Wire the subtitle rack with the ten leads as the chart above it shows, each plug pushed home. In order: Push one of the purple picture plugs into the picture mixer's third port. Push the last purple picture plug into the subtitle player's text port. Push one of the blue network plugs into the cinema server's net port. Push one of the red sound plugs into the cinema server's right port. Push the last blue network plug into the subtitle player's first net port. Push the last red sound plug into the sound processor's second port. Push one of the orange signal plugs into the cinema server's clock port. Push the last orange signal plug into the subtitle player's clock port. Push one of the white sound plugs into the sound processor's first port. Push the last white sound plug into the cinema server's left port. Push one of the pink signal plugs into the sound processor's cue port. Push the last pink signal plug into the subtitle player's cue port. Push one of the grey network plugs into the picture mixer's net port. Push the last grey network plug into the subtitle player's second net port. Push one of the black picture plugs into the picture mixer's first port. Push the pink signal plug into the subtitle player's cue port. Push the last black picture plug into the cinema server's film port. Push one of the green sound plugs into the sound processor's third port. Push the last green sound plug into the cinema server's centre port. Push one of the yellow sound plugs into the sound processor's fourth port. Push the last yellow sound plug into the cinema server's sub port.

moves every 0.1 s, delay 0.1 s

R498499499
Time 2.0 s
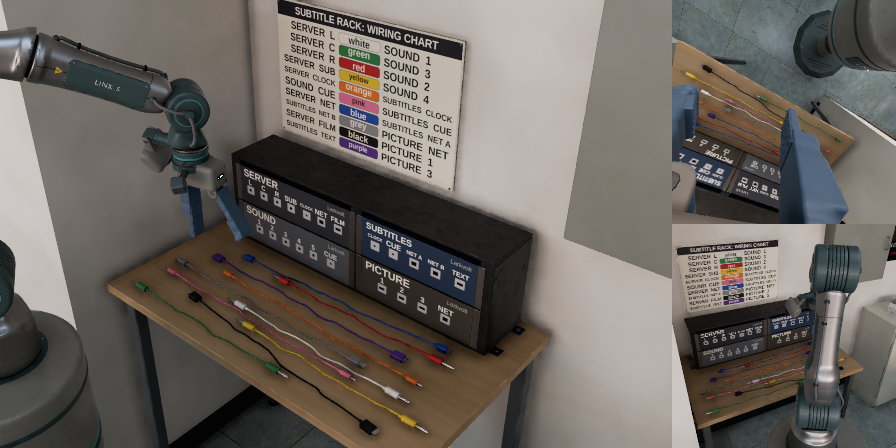C531 R436693559499600499411500546090e352595533

B503496500
B511486500
B520473500
B528462500
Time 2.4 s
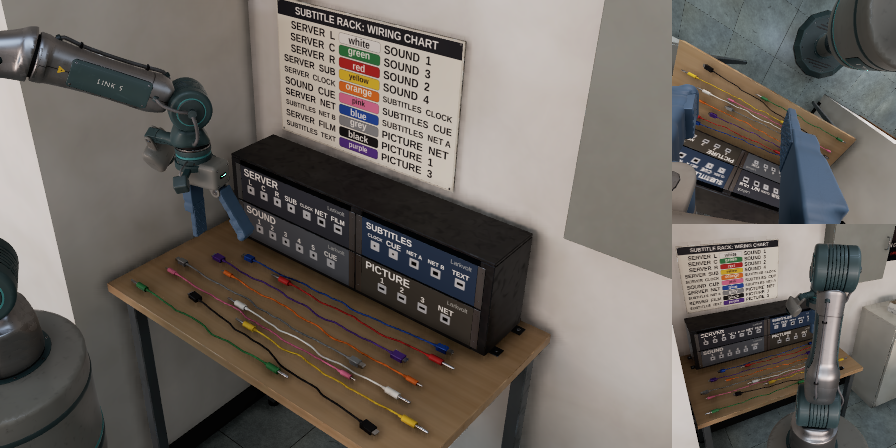C531 R441693560500600499411500546090e358595534

R504500500 B533456500
B533456500
R499499500 B527463500
B518475500
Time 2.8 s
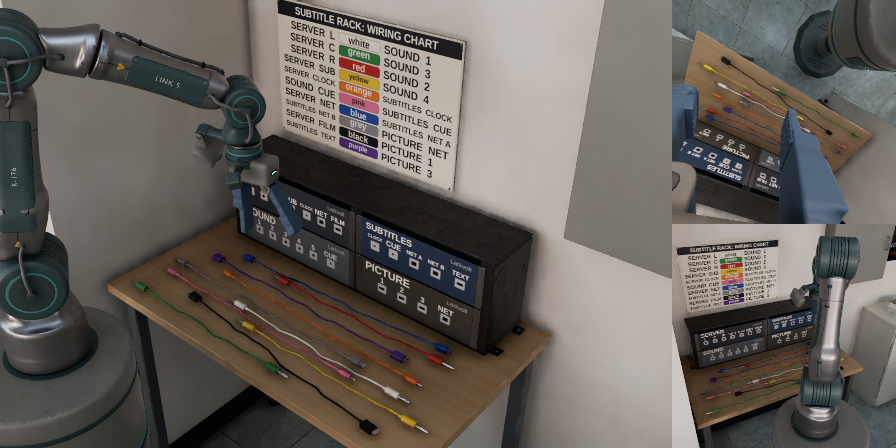C531 R465693564499600499411499546090e379595537

hold
hold
hold
hold
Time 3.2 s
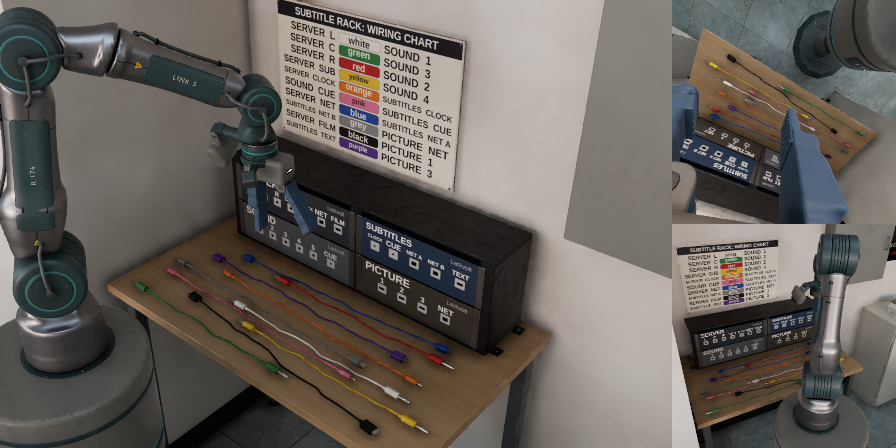C531 R466693564500600499411500546090e381595538

hold
hold
hold
hold
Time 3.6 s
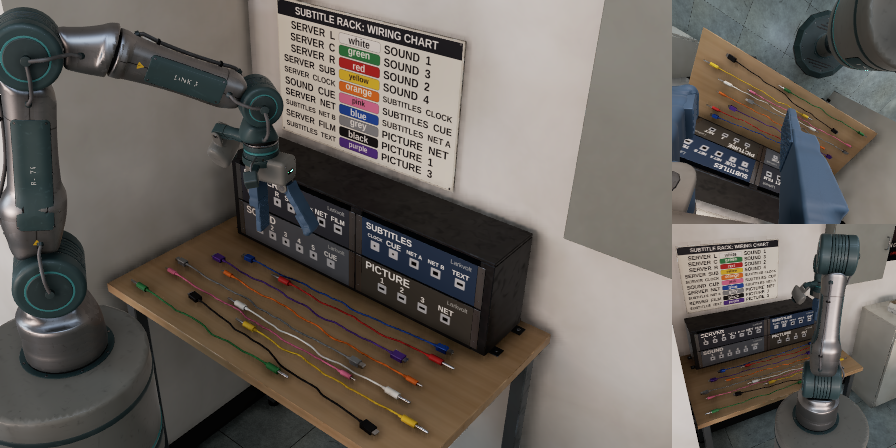C531 R467693564499600499411500546090e382595538

R499497500
R499492500e501493500
R499484499e501485500
R498477499e500478500
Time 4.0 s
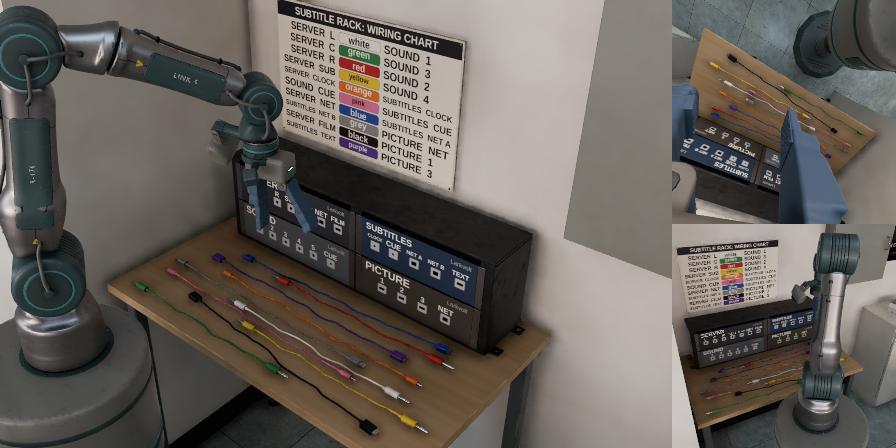C531 R467690564499600499411500546090e382592538

R498472499e499477500
R498472500e499477500
R498473500e500478500
R499476500e501478500
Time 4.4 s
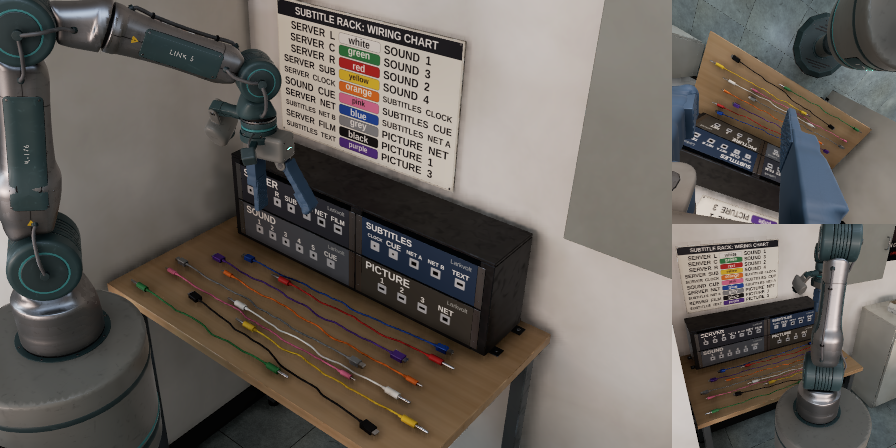C531 R467679564499600499411500546090e381583538

R499477499e501478500
R499478499e501478500
R498477499e500478500
R498477500e500478500
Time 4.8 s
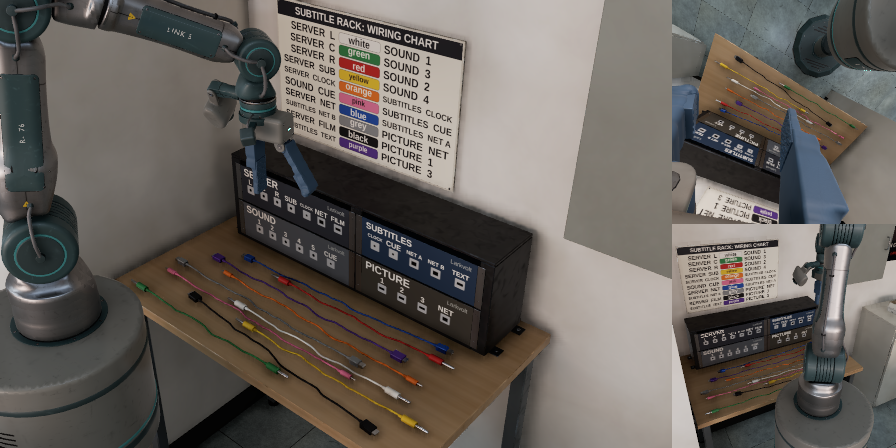C531 R467671564499600499411500546090e381574538

R498478500e501478500
R498478500e501478500
R498479499e502478501
R498484499e503480501
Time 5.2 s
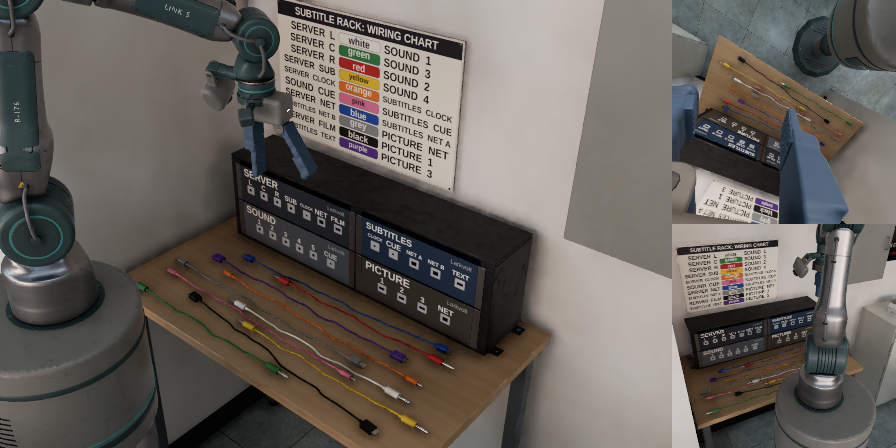C531 R467662564499600499411500546090e381565538

hold
hold
hold
hold
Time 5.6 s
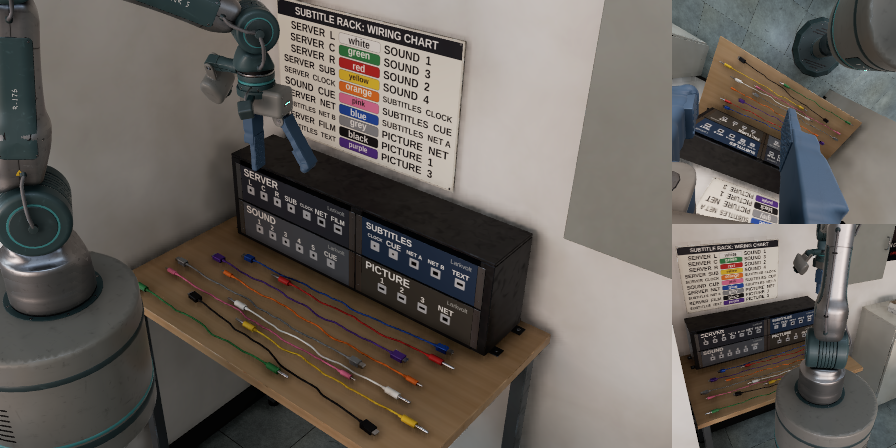C531 R467661564499600499411500546090e382562538

hold
hold
R499499500
R502502502501501499500
R508508506501502498500
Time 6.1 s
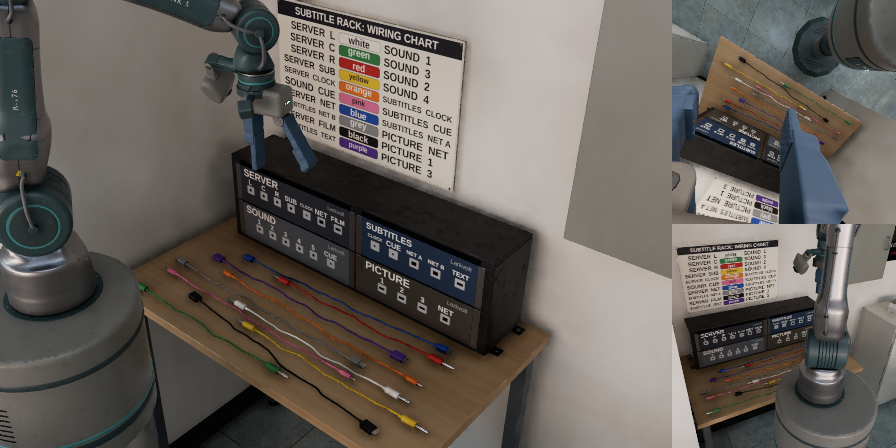C531 R467661564500600500411500546090e382562538

R515515511502504496500
R521522517503506495500
R526528521505507493500
R530534524506509491500
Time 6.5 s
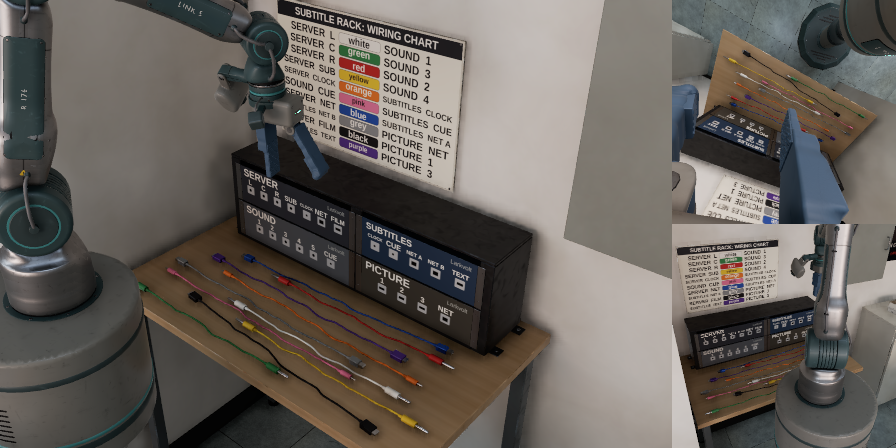C531 R476670571506600503415503552090e391563541

R533539528507511490500
R535544531509512489500
R537547533510513489500
R536549533511514488500
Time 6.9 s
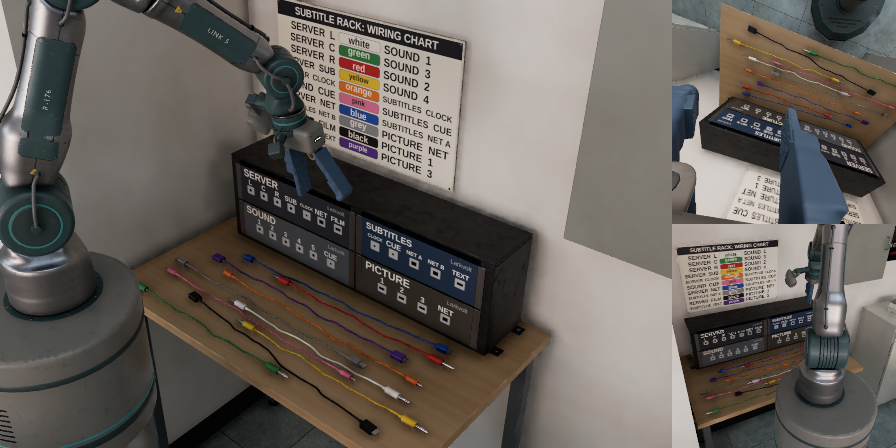C531 R490688583520597511425508566090e405568548

R534550532511516487500
R530551530512516487500
R526550528513516487500
R522548524513516487500
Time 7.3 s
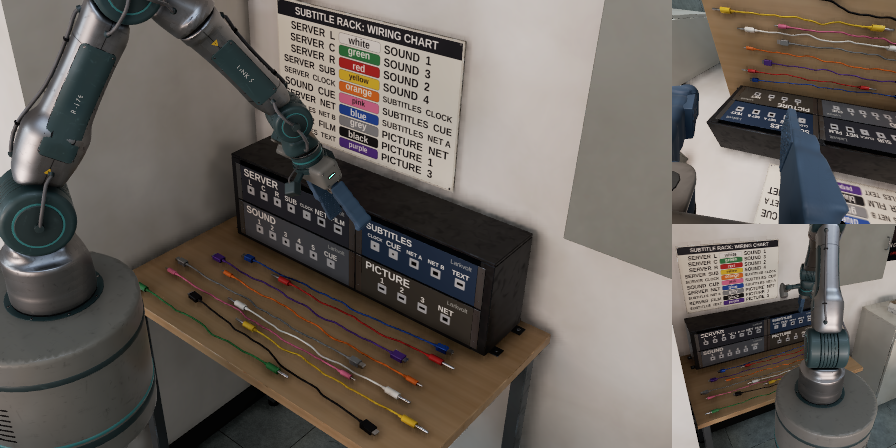C531 R503709595538590519443507582090e422577558

R518545521512515488500
R514541518512514488500
R510537515512513489500
R506532510511512490500
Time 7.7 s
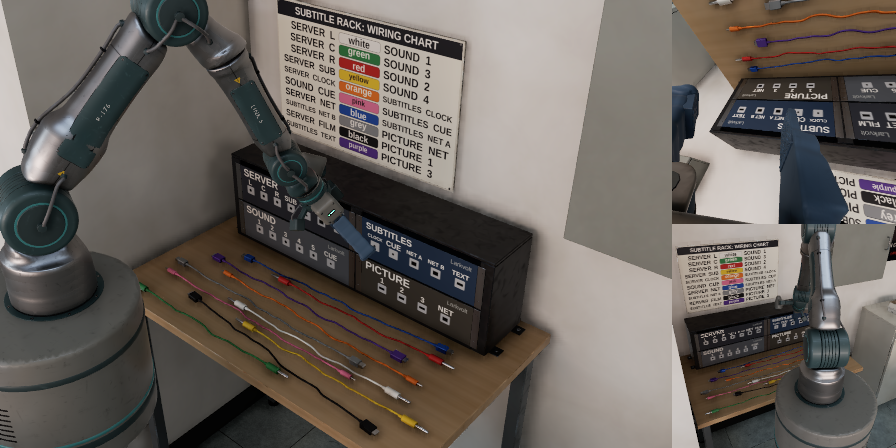C531 R510727603555580523461500592090e435590568

R503527507510510491500
R501523505509508491500
R499519503507507492500
R499514501505506494500
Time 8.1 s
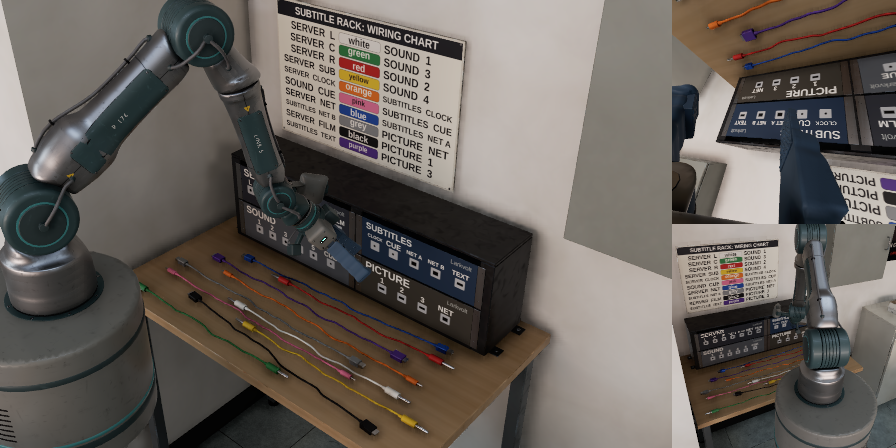C531 R511736605566571525471493596090e440598573

R498508501504504496500
R498504500503502498500
hold
hold
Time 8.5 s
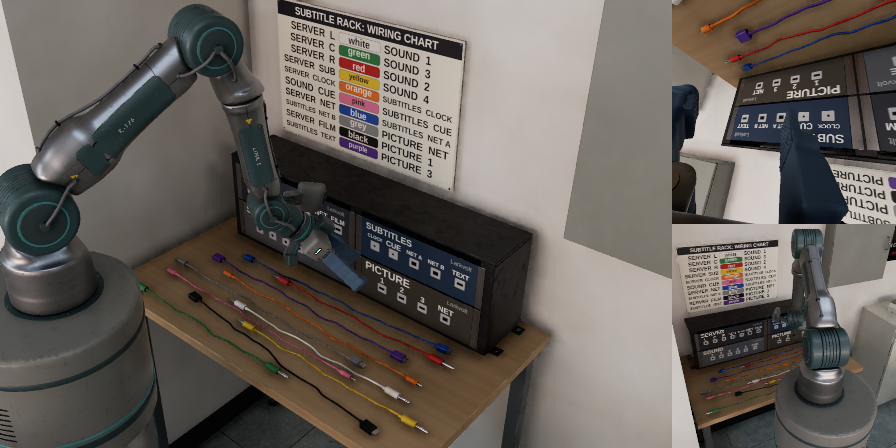C531 R511740606570567525476489596090e443604577

hold
hold
hold
R498498499
R498497499
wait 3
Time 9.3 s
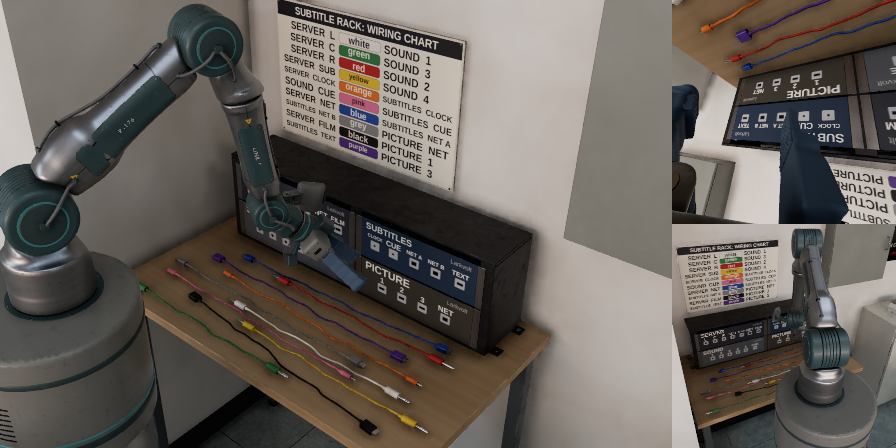C531 R511740605570567525476489596090e443604577

R504504496500506500460
R510510491499512501460
R516518487499516502460
R519522484499517502460
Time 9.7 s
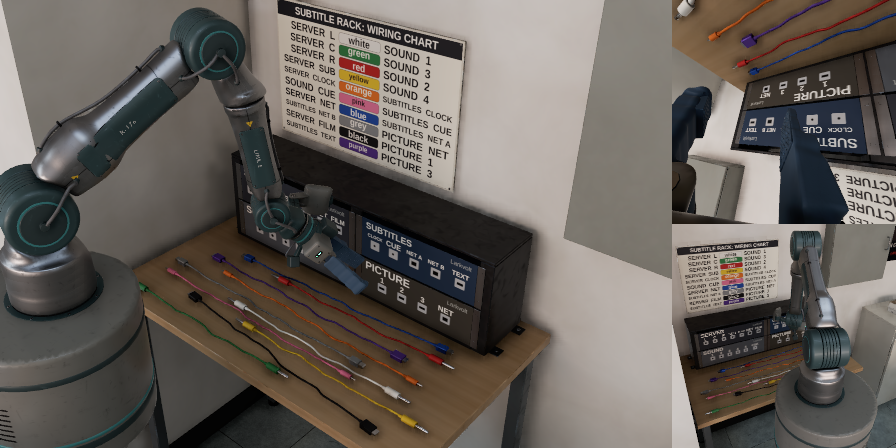C531 R515744603572568515489490599056e445608579

R521524483500518502475
R521524483500518502500
R521524483499518502500
R520525483499518502500
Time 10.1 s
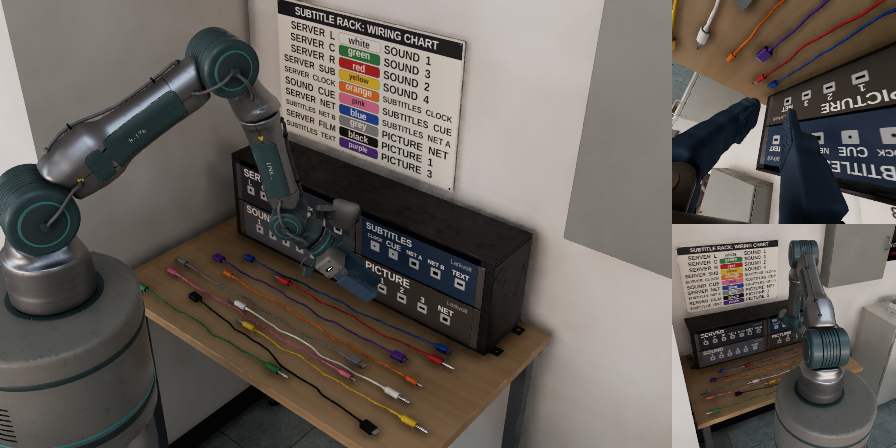C531 R524754596571571496514491599031e450619582

R520526484500518502500
R518527484500518502500
R516528485500518502500
R513529488500517501500
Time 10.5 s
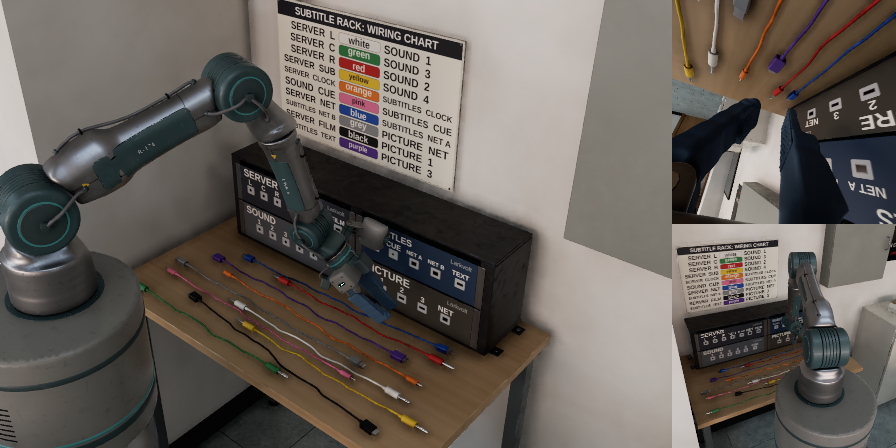C531 R532766589565573479539492592031e455632584

R508525492501515501500
R502519495501512501500
R499509498
R498503499500502500500
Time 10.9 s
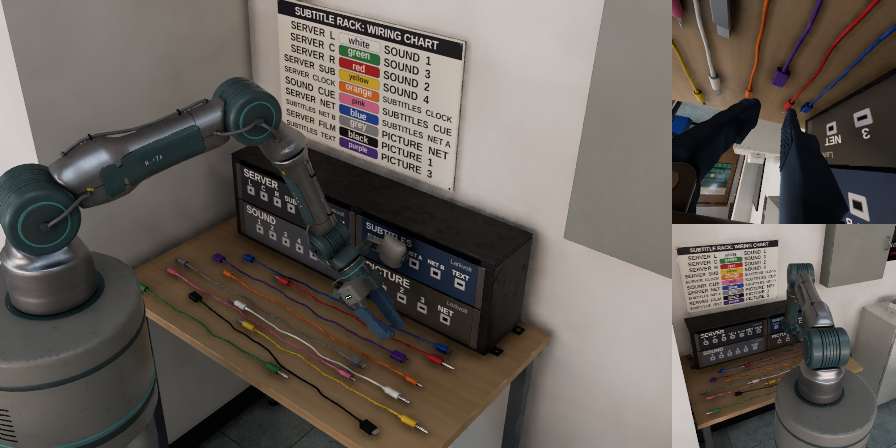C531 R534775587559574469554492584031e457642586

hold
hold
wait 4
R502509499495501493503
R506520499491502487500
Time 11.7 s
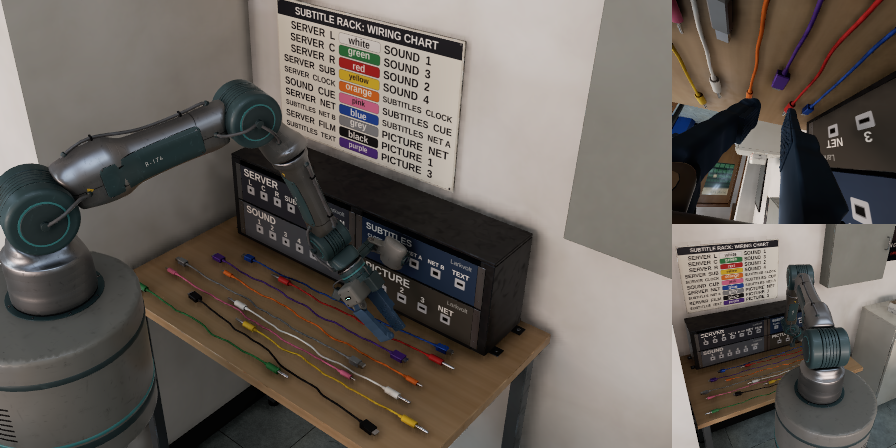C531 R535775587560574468554492583031e457644587

R504527500489503485500
R503522500490502486500
R499518499494501490500
R498516499
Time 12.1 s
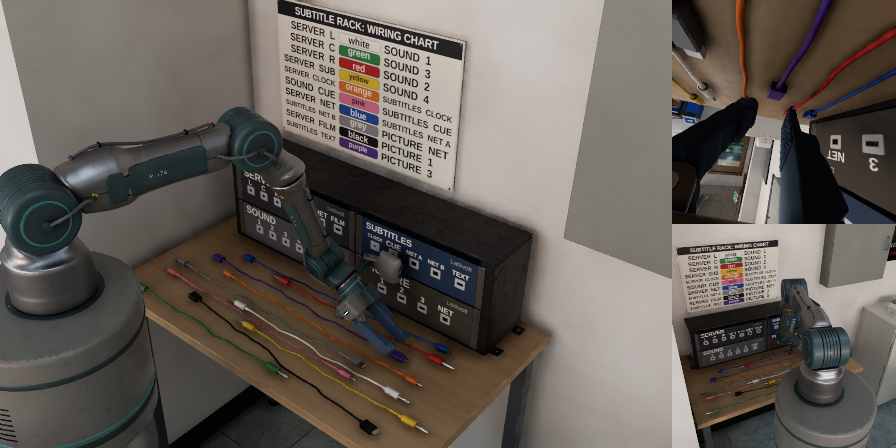C531 R537785587571556457556493583034e456664592

R499510499
R499506499
R499501500
R498500500500500500500
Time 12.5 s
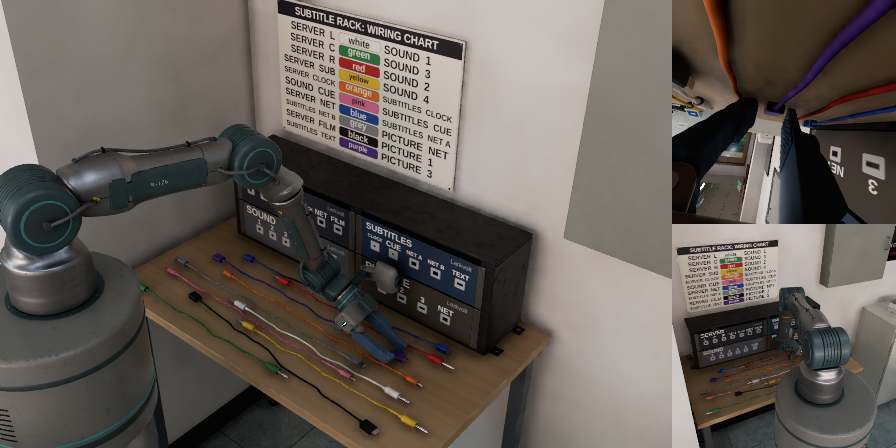C531 R537789587572554457556493583034e456668592

hold
hold
R498500500500500500479
hold
hold
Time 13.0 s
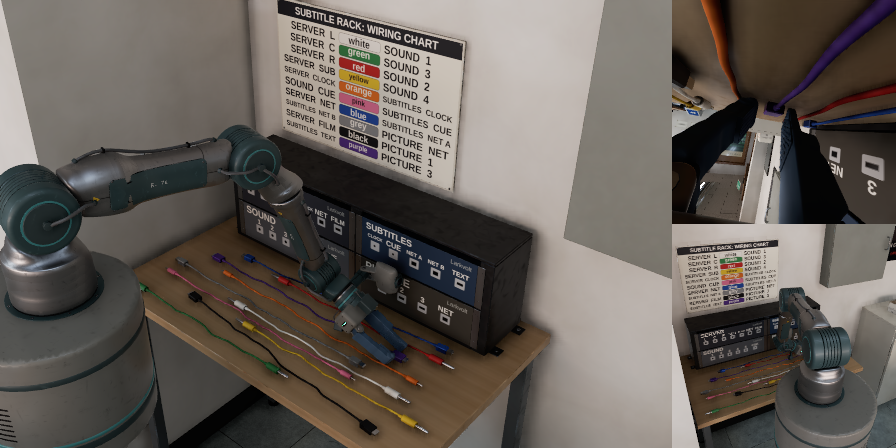C531 R537789587572554456555493583034e456668593

hold
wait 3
R499499500501500500490
hold
R499499500500500500500
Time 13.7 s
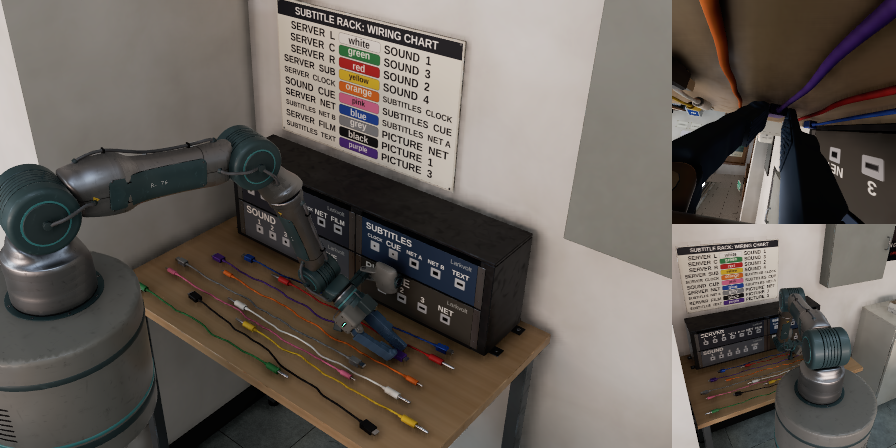C531 R537789587572554457556493583020e456668592

hold
hold
R499499499
hold
hold
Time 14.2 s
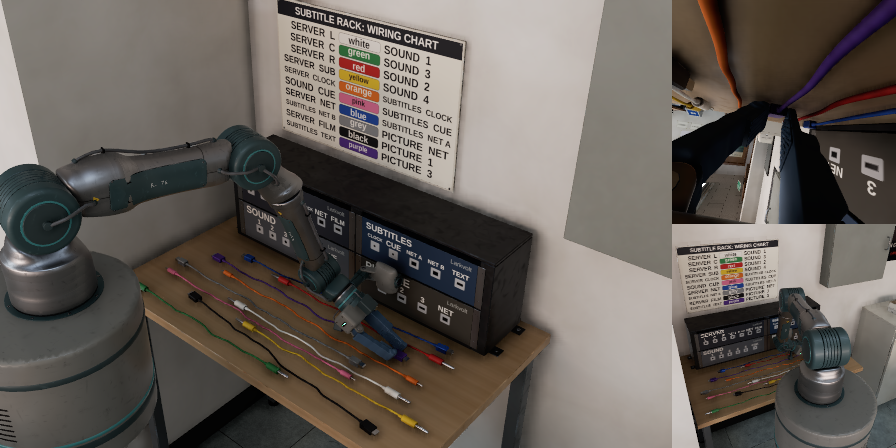C531 R537789587572554456556493583020e456668593

R500486497497498495500
R501470495495495491500
R503453492493493487500
R505443490493492486500
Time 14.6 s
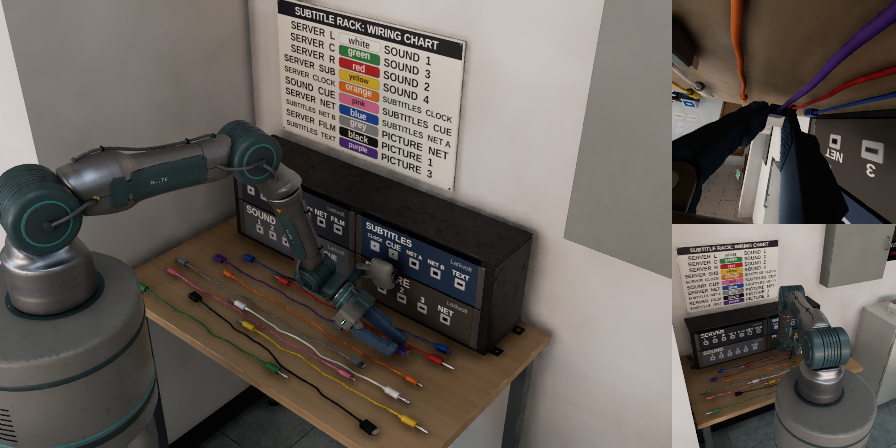C531 R538780585580544458549492587020e456662593

R508438489493492486500
R509436489493492487500
R510436488494492487500
R510436489495492487500
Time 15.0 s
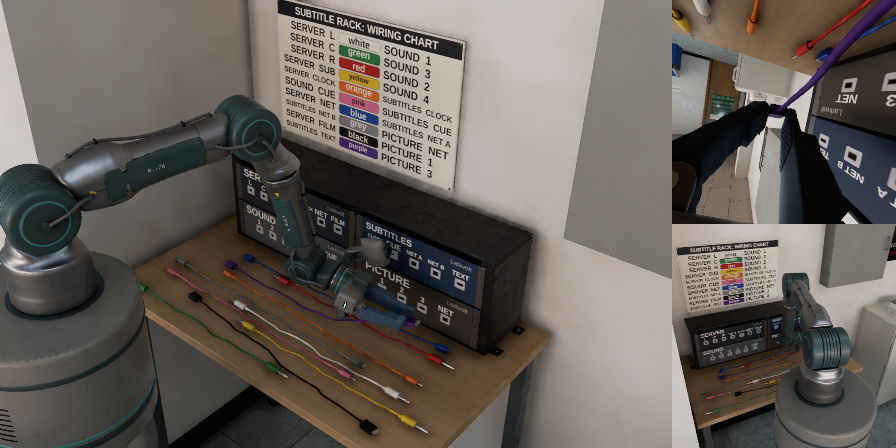C531 R541755582590526466537492593020e457647588

R511435488496492487500
R511434489496492488500
R512434488497491488500
R512434489498491489500
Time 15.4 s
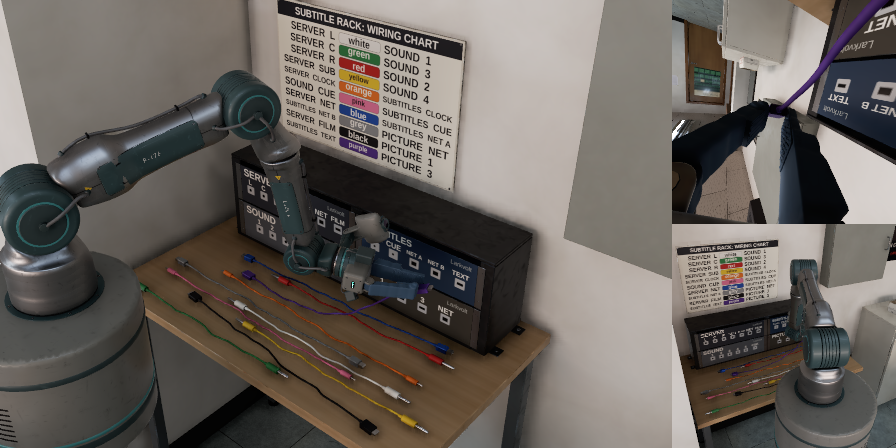C531 R546730578597509477524492597020e458632580

R511435489498491490500
R511435489499491491500
R511436489499491492500
R511436489500491493500
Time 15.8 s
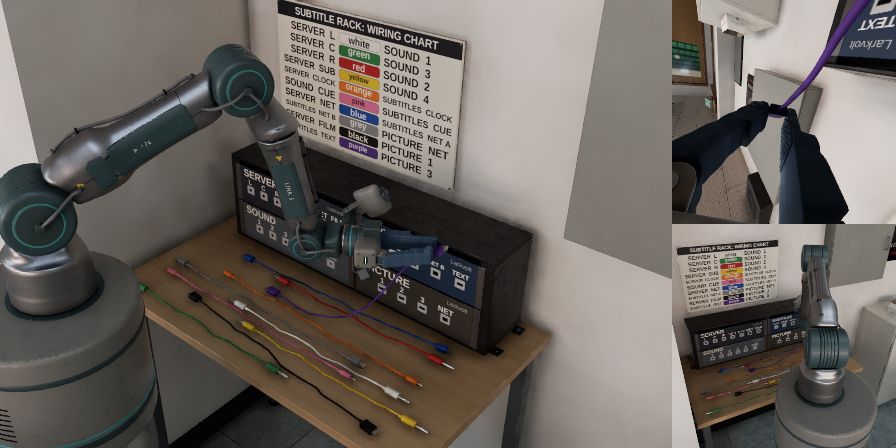C531 R551704573599497490510491599020e456616568

R511437490500491494500
R511436490500490494500
R511437490500490495500
R511437489500490496500
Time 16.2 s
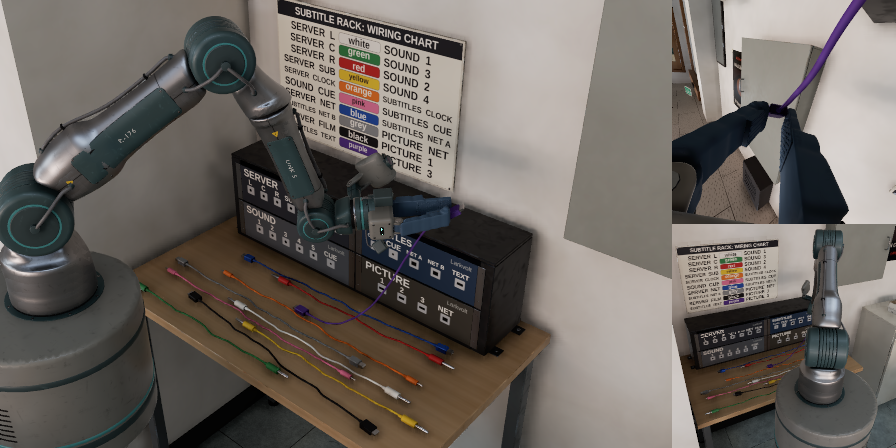C531 R557679570599490503496491599020e449601556

R510437489500490498500
R509440490500490498500
R505456494501490499500
R500478500500490500500
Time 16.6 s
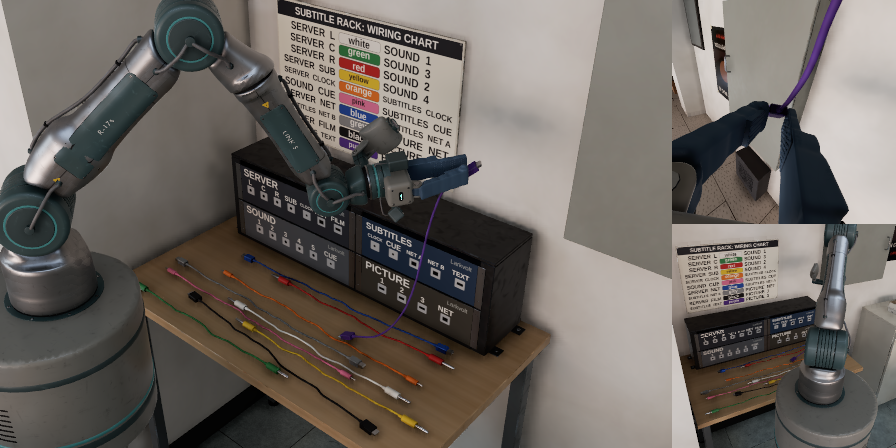C531 R561657566598487516482490598020e441589546

R494508507500490501500
R489533511500490501500
R486551514500489502500
R485557515499489503500
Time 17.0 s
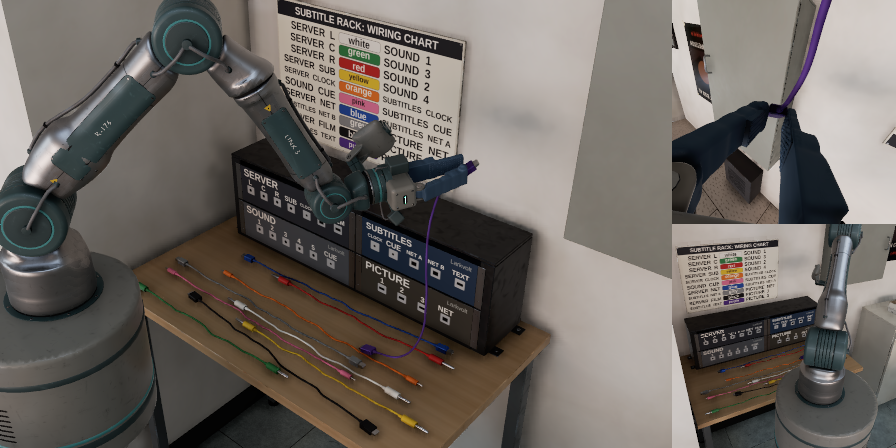C531 R558668570595490530469490594020e445593544

R485559515499489503500
R484559515498489504500
R485560516498489505500
R485560516497489506500
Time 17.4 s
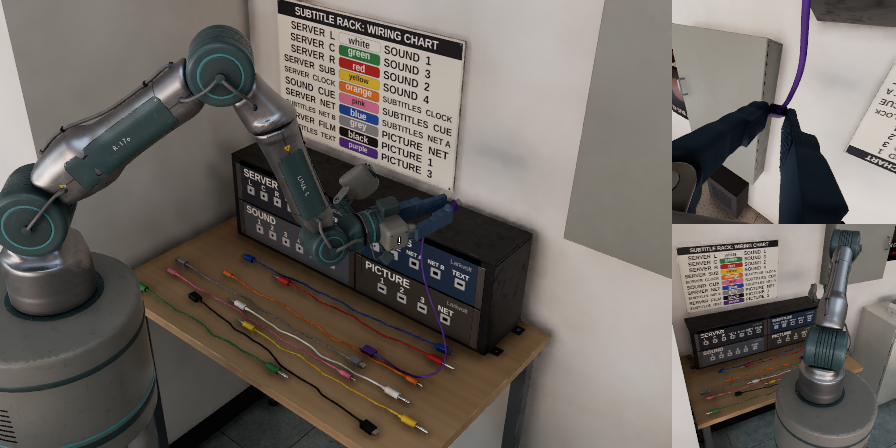C531 R552692577590495544455490589020e456607544

R485560517497489507500
R486559517496489508500
R486560517495489508500
R486560517494489508500
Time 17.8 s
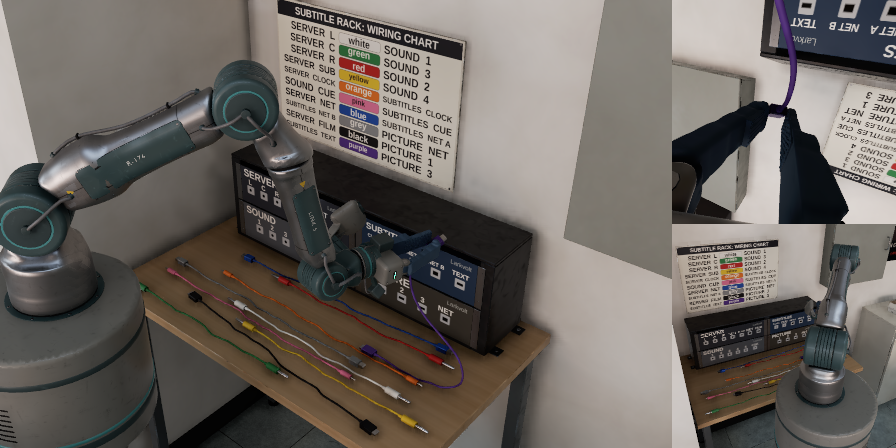C531 R547717584582507557443489582020e465622544

R487560517493489509500
R488559518493489509500
R488558518492489510500
R488558519491488510500
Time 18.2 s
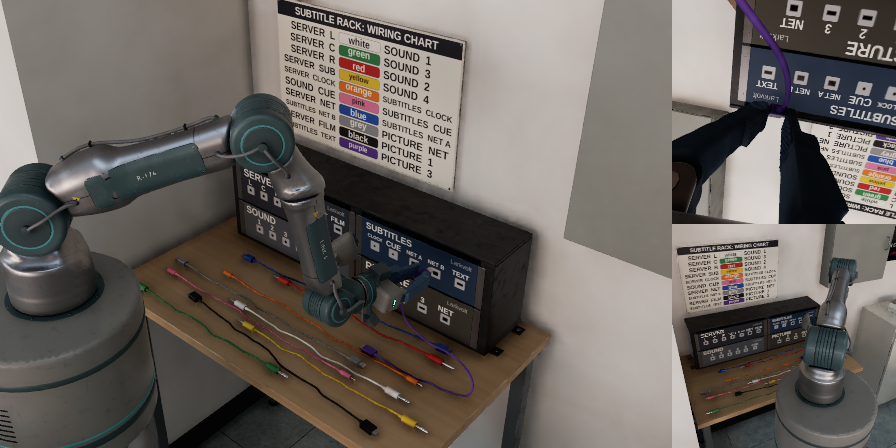C531 R542742591570521568433489573020e470636545

R490556520490489510500
R492556521490489510500
R495554523489489510500
R499550525488489510500
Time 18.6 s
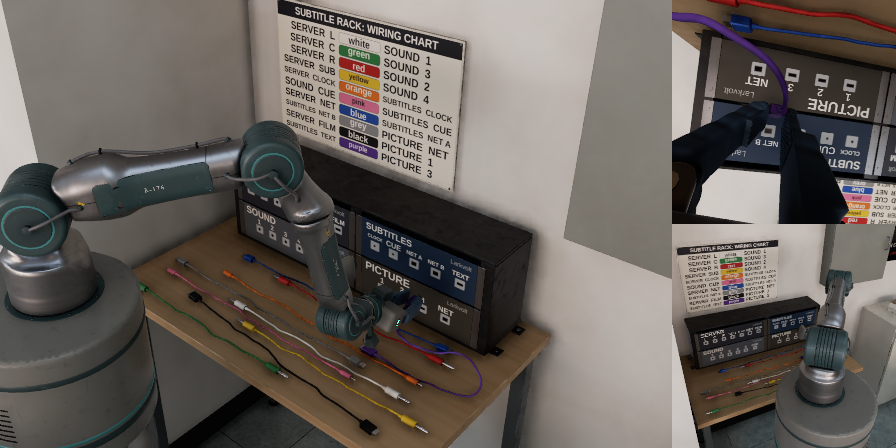C531 R539766600554540574423488563020e472650548

R503537524489491508500
R506523520491493506500
R504510511494496504500
hold
